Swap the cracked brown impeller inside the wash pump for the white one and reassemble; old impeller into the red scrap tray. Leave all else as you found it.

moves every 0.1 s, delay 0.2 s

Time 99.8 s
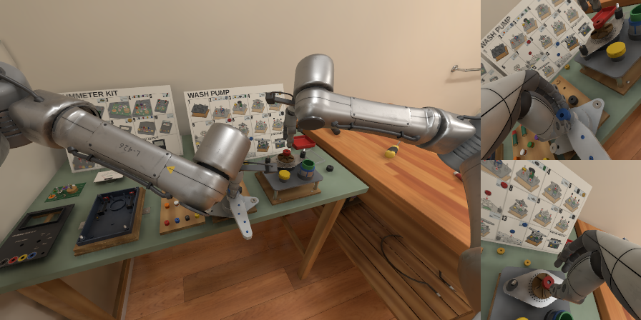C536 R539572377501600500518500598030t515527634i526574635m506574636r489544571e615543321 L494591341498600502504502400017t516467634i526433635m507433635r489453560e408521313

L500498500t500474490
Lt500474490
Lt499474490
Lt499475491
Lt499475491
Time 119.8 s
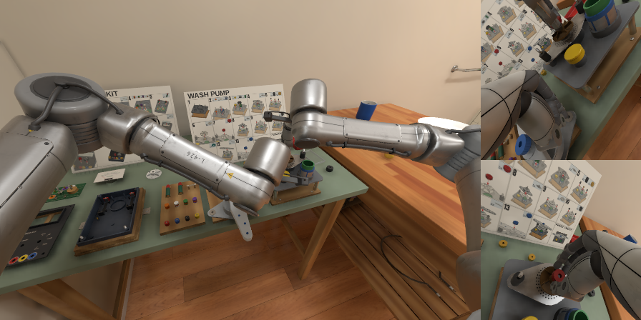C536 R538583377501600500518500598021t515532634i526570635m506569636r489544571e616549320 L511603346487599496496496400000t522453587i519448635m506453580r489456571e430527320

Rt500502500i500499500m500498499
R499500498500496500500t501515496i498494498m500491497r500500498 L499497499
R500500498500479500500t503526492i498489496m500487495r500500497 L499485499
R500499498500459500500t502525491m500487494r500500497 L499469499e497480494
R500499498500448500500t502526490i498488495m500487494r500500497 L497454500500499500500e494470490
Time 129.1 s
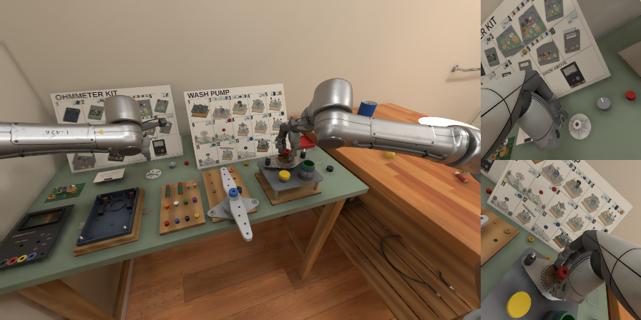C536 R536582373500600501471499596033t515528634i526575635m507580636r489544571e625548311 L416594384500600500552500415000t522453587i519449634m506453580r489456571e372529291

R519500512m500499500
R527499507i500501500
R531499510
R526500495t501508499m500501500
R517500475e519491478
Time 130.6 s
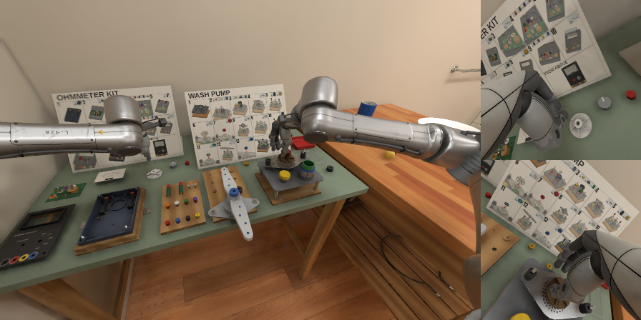C536 R533582379500600500470500595030t515527634i526573635m507574635r489544571e621549317 L416594384500600500552500415000t522453587i519449634m506453580r489456571e372529292

R526500495t501508499m500501500
R517500475
R498499473t500501500
R479497485
R468499489e481504521
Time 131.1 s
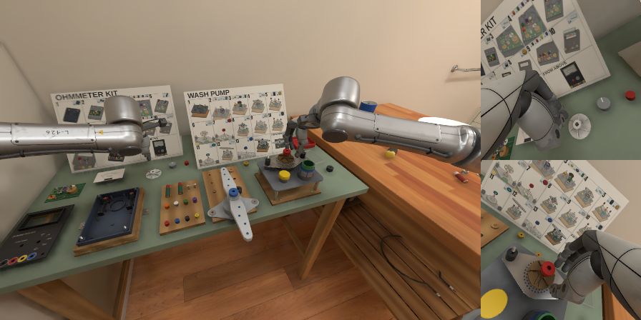C536 R545583377500600501470499595030t515528634i526574635m507574635r489544571e629547307 L416594384500600500552500415000t522453587i519449634m506453580r489456571e372529291

R467500488i501491499e481502520
R473499503i500492499e480505521
R484498522i500498500m501492499
R502499523i500501500
R519500512m500499500
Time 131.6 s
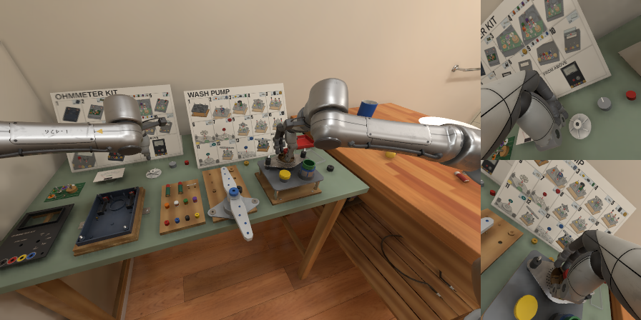C536 R534582374500600501470499596031t515527634i526573635m507576636r489544571e623547314 L416593384500600500552500415000t522453587i519449634m506453580r489456571e372529292

R527499508m500501500
R528499510
R511500499t501508499
R493500484500502500500t501506499
R489498482500513500500t500501500
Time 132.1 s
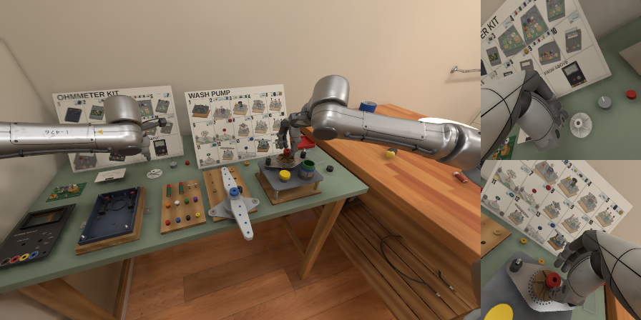C536 R540582382500600500471500596036t514521635i526574635m507574635r489544571e625548313 L416593384500600500552500415000t522453587i519449634m506453580r489456571e373529292

R494496490500526500500
R498496497500533499500
R499497500500532499500t500502500i500498500m500498500
R499498500500521499500t501505500i500495500m500494500
Rt501505500
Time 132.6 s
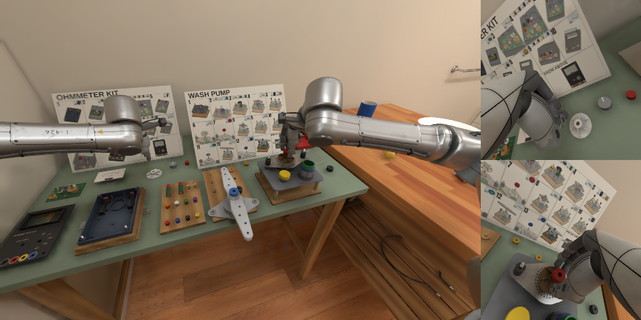C536 R539582377500600500500500600030t515527634i526574635m507574636r489544571e621548316 L416593384500600500552500415000t522453587i519449634m506453580r489456571e372529292

Rt501505500i500495500m500494500
Rt500502500i500495500m500494500
Rt500499500i500495500m500499499
R500500499500501500500t500505498i499498499m499496498
Rt502517495i498494498m499492496r500500498
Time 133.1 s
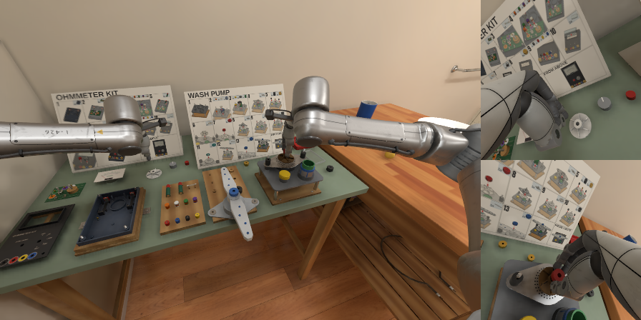C536 R539581377500600500518499598019t515532635i526568636m507568636r489544571e617549320 L416594384500600500552500415000t522453587i519449634m506453580r489456571e372529292

R500499498500497500500t503526491i498490496m499487495r500500497
R500499498500478500500t502521494i499492497m500490496r500500497e515497487
R500498499500459500500t502519494i499491497r500500497
R501497499500448500500t502520493i498491497m500490496r500500497
R501497499500446501500t502523492i498489497m499488495r500500497
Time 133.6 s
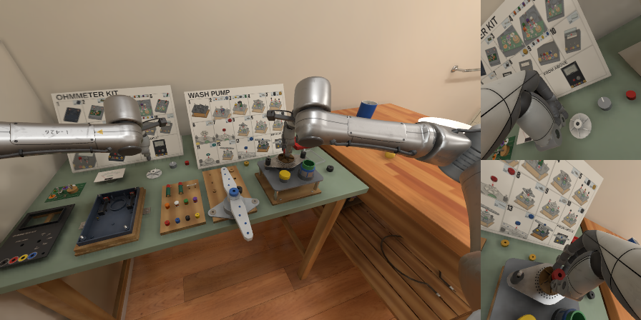C536 R539581377501600500508500600015t516534634i526566635m506566635r489544568e619548318 L416594384500600500552500415000t522453587i519449634m506453580r489456571e373529292

R501497499500445501500t502525490i497488496m499487494r500501497
R500496499501449502500t502527490i497487495m500486494r500501497
R500496500501467502500t502526490r500501497
Rt502526490r500501497
Rt502527489
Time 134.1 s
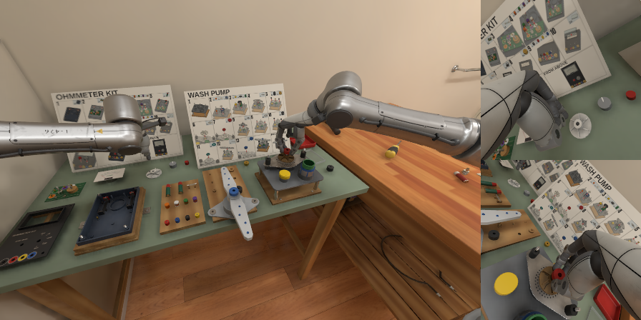C536 R539581377501600500431501572015t516535634i526566635m506567635r489544564e628546308 L416593384500600500552500415000t522453587i519449634m506453580r489456571e372529292

Rt502527489r500501499
Rt501520493i499490497m499490496
R500497499500499500500t500507498i500497499m500496499
Rt500499500i499500500m501500500r500499500
R499497499500500500500i499501500m500500499
R499497499500504500500t500499500m500500499
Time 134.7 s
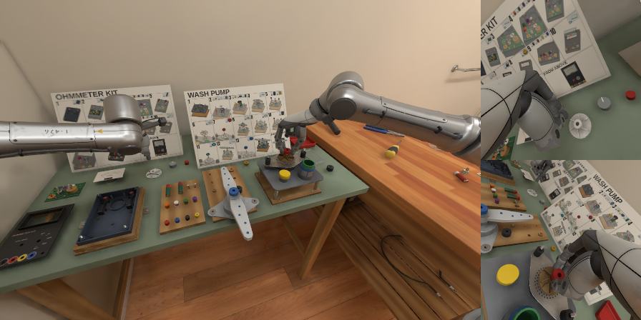C536 R539581377500600501418499557015t516535634i526566635m507567636r489546561e628546308 L416593384500600500552500415000t522453587i519449634m506453580r489456571e372528292

R500499498500522500500i500501500m500501500
R500500498500541500500t500498500i500503500m500503500
R499501498500551500500t499495500i500506500m500506500r500499503
R498501499500554500500t500502500i500500499m500497499r500498511
R498501499500555499500t501506500i500499500m500494500
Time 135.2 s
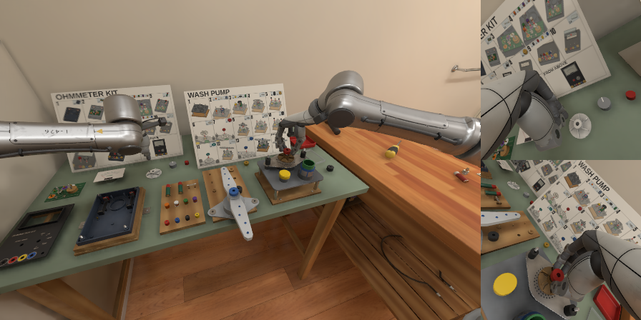C536 R539581377500600500437500578021t515532634i526570636m507569636r489545561e628545308 L416593384500600500552500415000t522453587i519449634m506453580r489456571e372529292

R498501499501551499500t501506500i500499500m500495500
R498499499501533499500t500501500i500501500m500498500
Rt501511497i499496499m499496498r500501499
Rt502522493i499490498m499491496r500500497
Rt503530489i498487496m499487494r500500497
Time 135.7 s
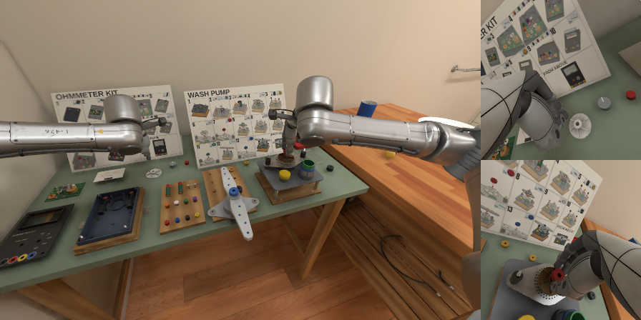C536 R539581377499600501517499599021t515532635i526571635m507567636r489543571e618548319 L416593384500600500552500415000t522453587i519449634m506453580r489456571e373529292

R500499499500500499500t503528489r500500497
R499499499500497499500t503528489i499489496m500487494r500500497
R499499499500479499500t503528489r500500497e513497489
R500498499499458500500t503528489r500501497
R500498499500447500500t503528489r500501497
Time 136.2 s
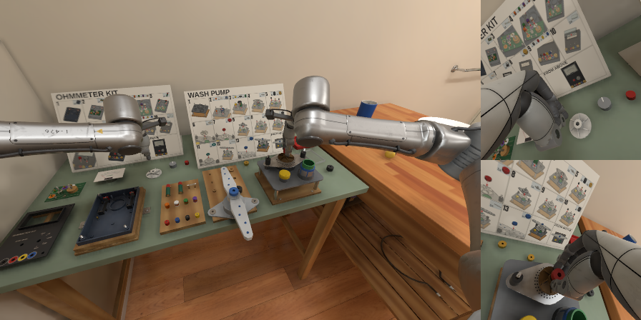C536 R539581377500600501518499598016t516535634i525567634m507565635r489544567e617548319 L416593384500600500552500415000t522453587i519449634m506453580r489456571e372529292

R500498499500445501500t502528489r500501497
R499497499500445501500t502528489r500501497
R499496499500449502500t502527489i498488496
R499496499501467502500t502527489r500501498
Rt502527489r500501499
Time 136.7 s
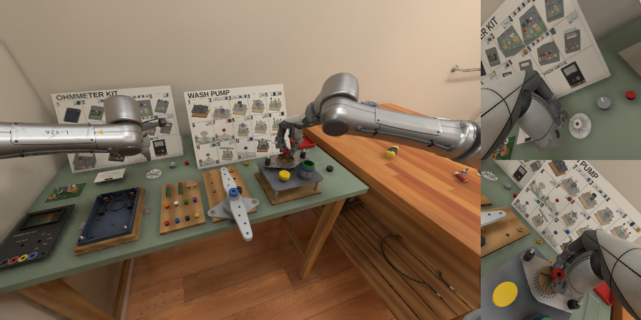C536 R539581377501600500438501578015t516535634i526567634m508566635r489545562e627546309 L416594384500600500552500415000t522453587i519449634m506453580r489456571e372529292

Rt502527489r500501499
R499499498500500500500t502527489
Rt502527489
Rt502527489
R499495499t502526490
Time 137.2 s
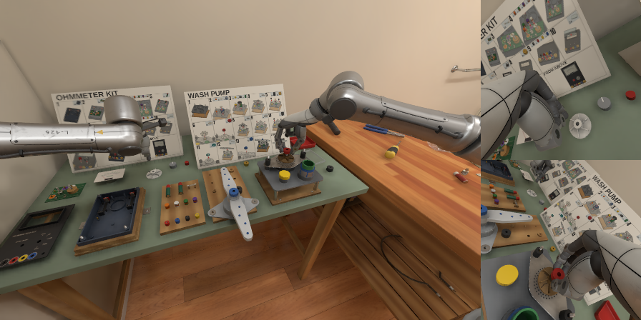C536 R539581377500600501418499557015t516535634i526567635m508566635r489546560e628545308 L416594384500600500552500415000t522453587i519449634m506453580r489456571e372529292

R501491499t502526491i498489497
R509484500500501500500t502525491m499488495
R521480501500503500500t502525491
R538484503500505500500t502525491
R551491504499507500500t502525491
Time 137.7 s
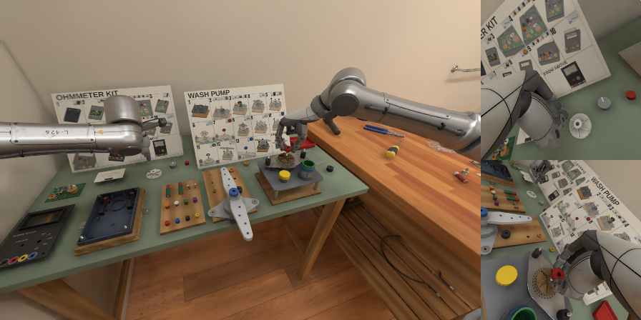C536 R541578377500600501418499557015t516535634i526568635m508566635r489546560e628544308 L416594384500600500552500415000t522453587i519449634m506453580r489456571e372529292

R558497505500509500500t502525491e519488470
R558502505500510500500t502525491
R552515504500511499500t502525491
R542529503499510499500t502524491
R525543502500509499500t502524491i497488496
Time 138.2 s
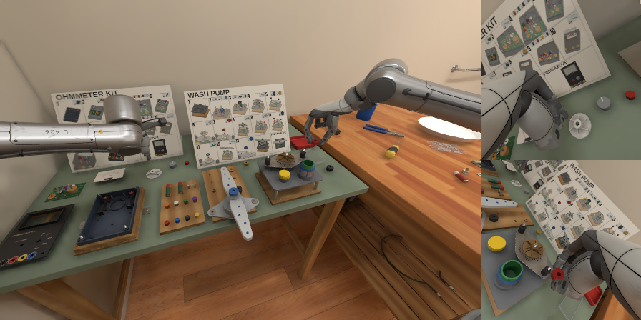C536 R565574380499600501426499568015t516535634i526568635m508566635r489546560e637537294 L416593384500600500552500415000t522453587i519449634m506453580r489456571e372529292

R511550500500508500500t502524491
R501549498500507500500t502524491
R498541498t502524491
R498530498501502499500t502524491
R499521498t502524491
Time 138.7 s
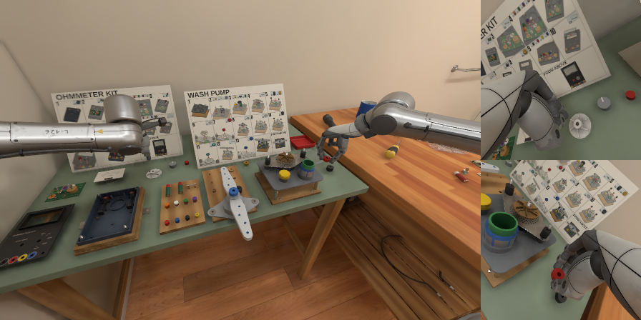C536 R577595381499600499438500578016t516535634i525568635m508566635r489546560e641541287 L416593384500600500552500415000t522453587i519449634m506453580r489456571e372529292

R499511499t502524491
Rt502524491
R499499499t502524491
Rt502524491
Rt502524491
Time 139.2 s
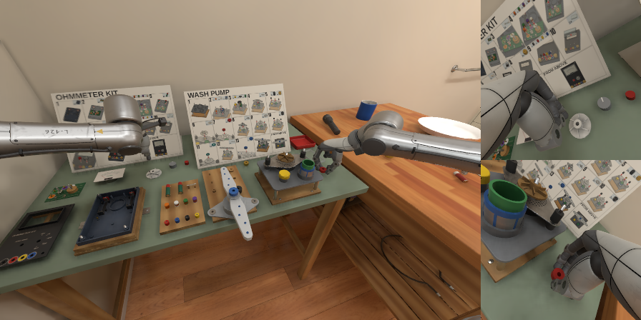C536 R577605381500600500439500579016t516535634i525568635m508566635r489546560e641545288 L416593384500600500552500415000t522453587i519449634m506453580r489456571e372529292

Rt502524491
R500502499t502524491
R500509499t502524491
R500513499t502524491
R500511500t502524491
R500507500t501512496i499494498m499494497
Rt500501500i500499500m500499500
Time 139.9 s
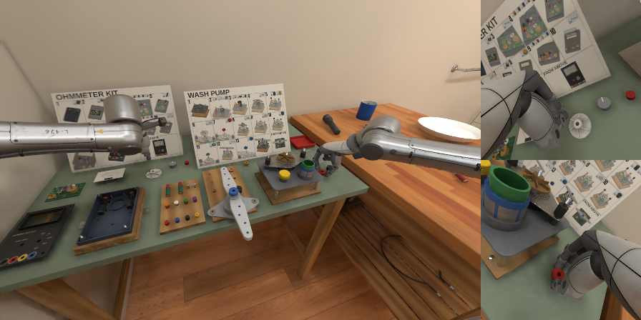C536 R577609381500600500439500579016t516535634i525568635m508566635r489546560e641547288 L416593384500600500552500415000t522453587i519449634m506453580r489456571e372529292

Rt500499500i500501500m500501500
hold
Rt500499500i500501500m500501500
Ri500501500
R500496498t499495500i500505500m500505500r500500501
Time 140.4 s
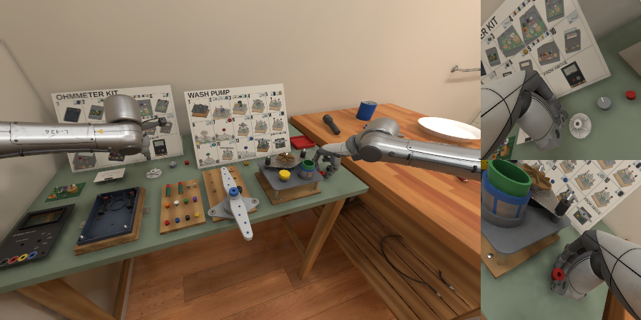C536 R578610382500600500439500579019t516533634i525570635m507568636r489546560e641548289 L416593384500600500552500415000t522453587i519449634m506453580r489456571e372529292

R500487498t499492500i500507500m500508500r500498505
R500478499i500505500r500497507
R499472499t500498500i500501500m500502500r500497507e499487500
R499472498i500498500r500499506
R499473499
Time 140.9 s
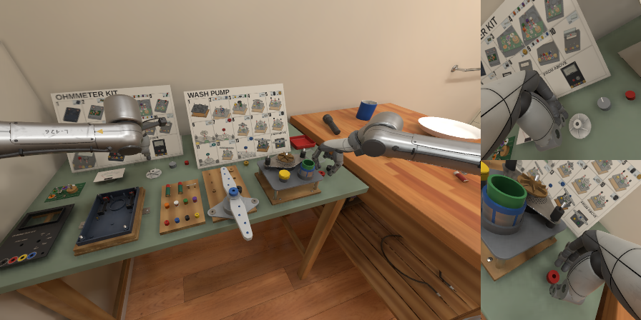C536 R578604381500600500439500579034t515526634i525576635m507576636r489544566e641546288 L416593384500600500552500415000t522453587i519449634m506453580r489456571e372529292

R499480499
Rr500500501
hold
hold
R500499499
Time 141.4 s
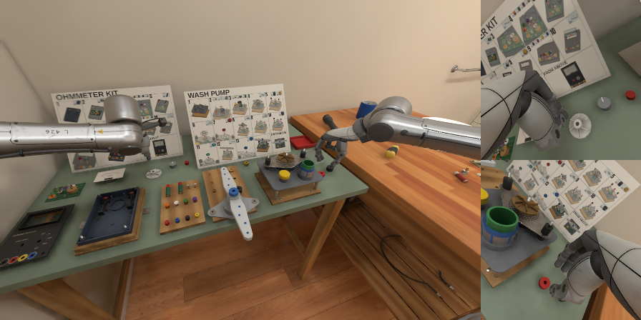C536 R577595381500600500439500579031t515527634i525574635m507575636r489543571e641541287 L416593384500600500552500415000t522453587i519449634m506453580r489456571e372529292

hold
Rt499496501i500505502m499496497
Rt497485502i497518503m498482485
Rt495473501i494529501m499474467
Rt495469498i493530497m500478458
Rt497478497i494519496m501493467
Rm501498483
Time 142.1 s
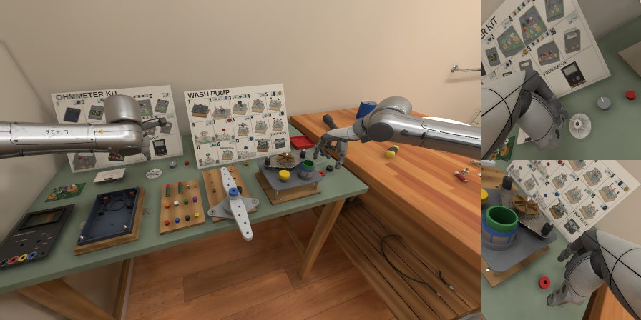C536 R578595381500600500439500579046t512512636i522593639m505555618r489543571e641541287 L416593384500600500552500415000t522453587i519449634m506453580r489456571e372529292

Rm501499493
Rm500500494
Li500499500
Rm500501498 Lt500499508i499491502
Lt496508531i497470505
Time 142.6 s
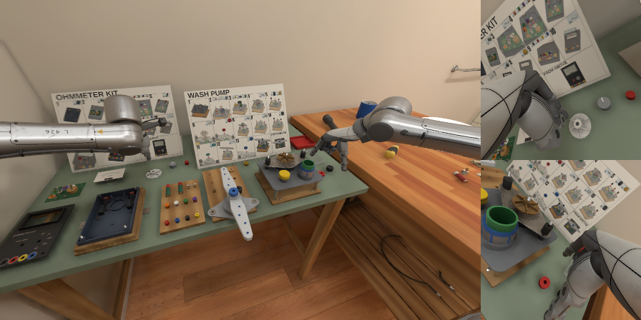C536 R578595381500600500439500579072t509490633i517611635m507546583r489543571e641541287 L416593384500600500552500415000t522453587i519449634m506453580r489456571e372529292

Lt490533546i496452503
Lt488552536i499448498
Lt491546515
Lt496527500i501482496
Lt498511498
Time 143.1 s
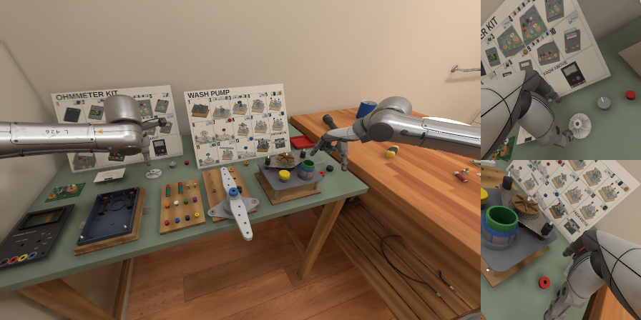C536 R578595381500600500439500579073t509490633i517611635m507547580r489543571e641541287 L416593384500600500552500415051t511493635i516399637m506453580r489456571e372529292

hold
R499496499t501503501i500498501 Lt501497500i500502500
R499484499500501500500t501507501i500494501 Lt501492501i500506501
R499470499t502510501i500491501 Lt502490501i500509501
R495455498500502500500t502510500i500491500 Lt502490500i500510500
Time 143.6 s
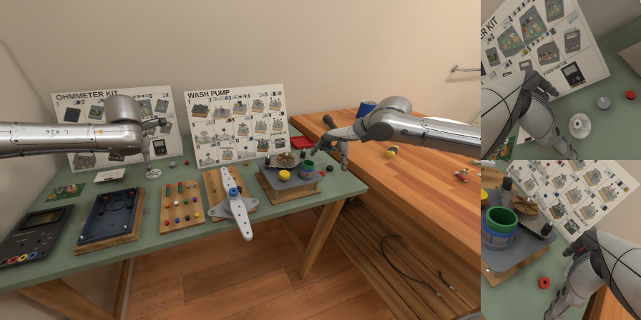C536 R578594381500600500439500579070t509492634i517610635m507547580r489543571e641541287 L416593384500600500552500415069t509507634i517390635m506453580r489456571e372529292

R488448497500502500500t502509500i500491500 Lt502490500i500510500
R472456496500503500500t502509500i500490500 Lt502491500i500510500
R456471495500504500500t502509500i500490500 Lt502490500i500510500
R445487494500504500500t502510500i500490500 Lt502490500i500511500
R443495494500503500500t502509500i500490500 Lt502490500i500511500
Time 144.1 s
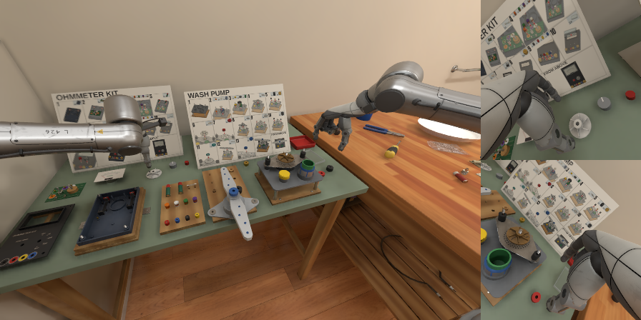C536 R572575381500600500442500582049t511506634i517595636m507547580r489543571e639536290 L416593384500600500552500415048t511493634i517405635m506453580r489456571e372529292

R447499493500503500500t502509500i500490500e479509533 Lt502491500i500511500
R454499494t501508500i499489500e480507529 Lt501492500i499510500
R464498495t501507500i499494500e481504524 Lt501493500i499505500
R473499496500501500500t501508500i500494500 Lt501493500i500505500
R485499497t500501500i501493499m500500499 Lt500498499i501506499
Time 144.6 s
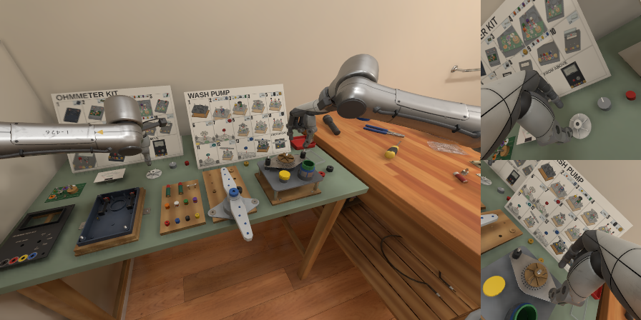C536 R544572378500600500447500585024t514522634i516577636m507547580r489543571e630540305 L416594384500600500552500415023t514477634i516423636m506453580r489456571e372529292

Rt501509498i502485497m500500497r500501498 Lt500488497i502518496m500500497r500500497
Rt500501500i500499500m499500500r500500501 Lt500499500i499501500m500500501r500501500
Rt500503500i499500500m500500501r500500501 Lt500495499i500504499m501500500r500501500
R499501499t500499501i499507501 Lt499504502i499492502m500500502r500500502
R499510499
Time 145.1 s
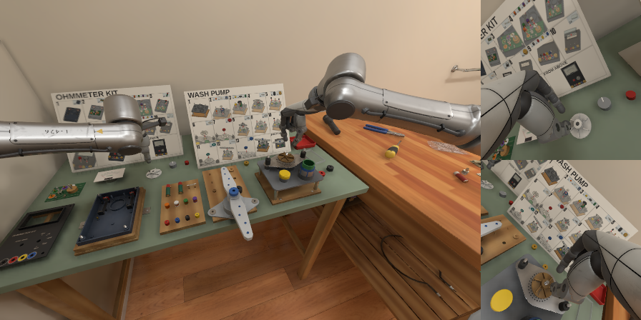C536 R539572378500600500448500585012t515529634i517568635m506547579r489543571e626540310 L416593384500600500552500415009t516468633i517433634m507453579r489457570e372529292

R499521499
R500526500 Lt500501500
R500525499t501503500i500499500
R499519499t501506500i500496500
R499513498t501506500i500496500
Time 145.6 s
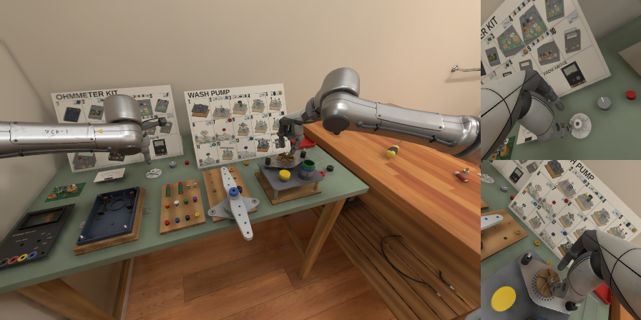C536 R539579378500600500448500585015t515529634i517572635m507547580r489543571e627544309 L416593384500600500552500415015t515471635i517428635m507453581r489457572e372529292

R500506499t501505500i500495500
Rt500499500i500495500
Rt500499500i500495500
Rt500502499i500499499
R500498499t501509498i501495498m500500499r500500499
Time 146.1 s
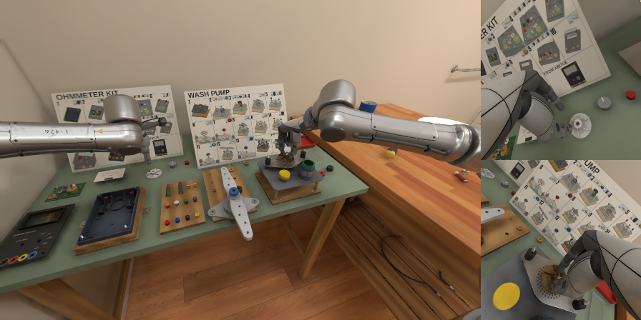C536 R539585378500600500448500585008t516533635i517567636m507547580r489543571e627547309 L416593384500600500552500415015t515471634i517428636m507453581r489457572e372529292

R500495499t502515496i502490497m500500496r500500497
R500483499t502517495i502487496
R501472501t502515495m500500497r500500497
R506465511t501515496m500500497r500500497
R513466524500501500500t501514496m500500497r500500497
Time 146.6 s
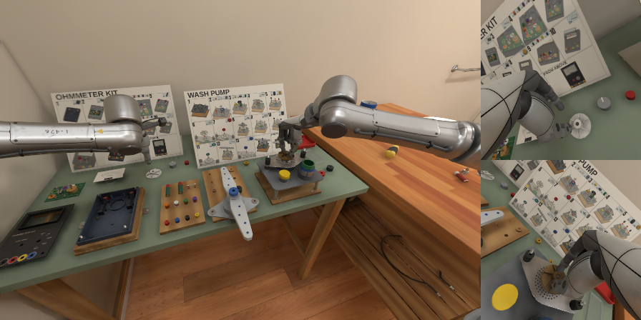C536 R539581378500600500448500585005t516535634i517565635m507547576r489543569e627546309 L416593384500600500552500415015t515471634i517428636m507453581r489456572e372529292

R520477537500502500500t501514496m500500497r500500497
R525490544500503500500t501514496m500500497r500501497
R527498547501503500500t501514496m500500497r500501497
R528498547501503500500t501514496m500500497r500501497
R527499547501504500500t501514496m500500497e484502515
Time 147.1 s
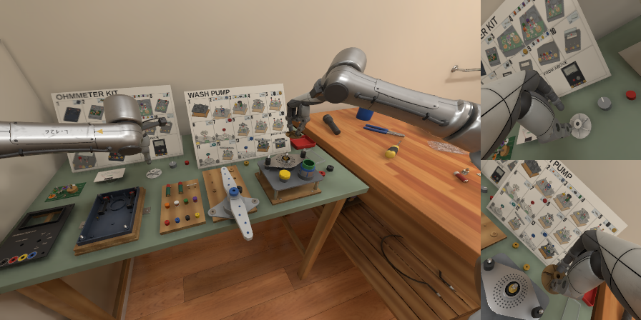C536 R548570394500600499450501587005t516535634i517565635m507548572r489544564e624542312 L416593384500600500552500415015t515471634i517428636m507453581r489456572e372529292

R527499547501504499500t501514496m500501497r500501498
R527499547502504499500t501514496
R527500547502504499500t501514496r500502499
R527502547501504499500t501514496
R526505546501504499500t501514496
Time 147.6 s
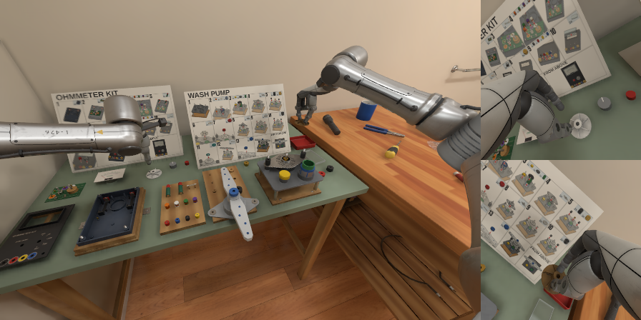C536 R562570419499600499455500590005t516535634i517565635m507549568r489546561e615543320 L416594384500600500552500415015t515471634i517428636m507453581r489456572e372529292

R521518538t501514496
R516531528502503499500t501514496
R510538516502503499500t501514496
R504538506t501514496
R501532499501502499500t501514496
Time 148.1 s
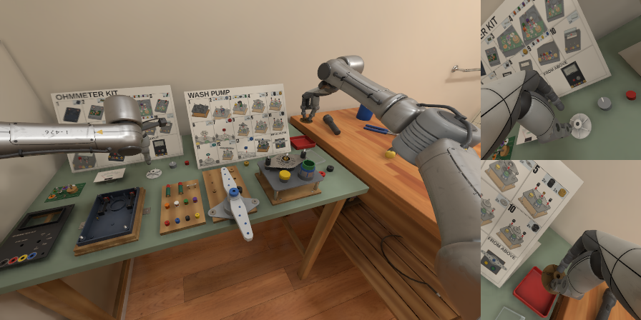C536 R573579438499600499460501592005t516535634i517565635m507549568r489547560e600545330 L416594384500600500552500415015t515471634i517428636m507453581r489456572e372529291

R499524498t501514496e500512500
R499512498t501514496e498504501
R499504498501500500500t501514496
Rt501514496
Rt501514496
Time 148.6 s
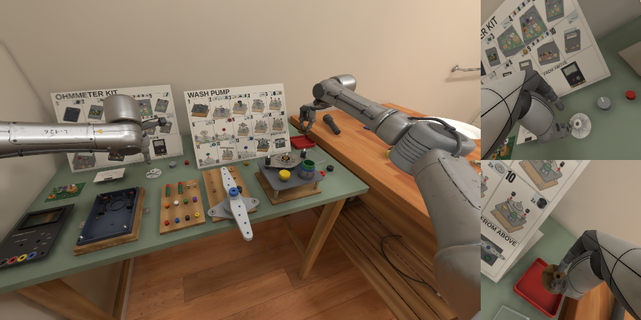C536 R574592439500600500462500593005t516535634i517565635m507549568r489547560e600552330 L416593384500600500552500415015t515471634i517428636m507453581r489456572e372529291

Rt501514496
Rt501514496
Rt501514496
R500498498t501514496
Rt501514496
Rt501514496
Rt501514496
Rt501514496
R499506498t501514496 L500506499
R499518499t501514496 L500518500500501500500
R499529500t501514496 L500528501
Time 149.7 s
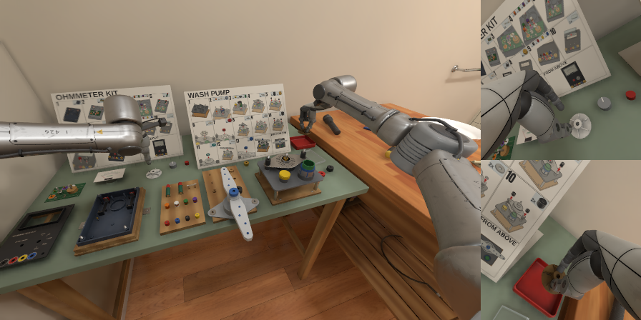C536 R574592439500600500462500593005t516535634i517565635m507549568r489547560e601552330 L416594384500600500552500415015t515471634i517428636m507453581r489456572e372529292

R499532500t501514496 L499532501500501500500
R499527499t500514496 L500527500t501496500i500504500
R500519498t500514496 L500520499t501495500i500505500e503510505
R500510498t500507498i501493498 L500511498t501495500i500505500
R500504498t500500499i500499500 Lt501496500i500506500
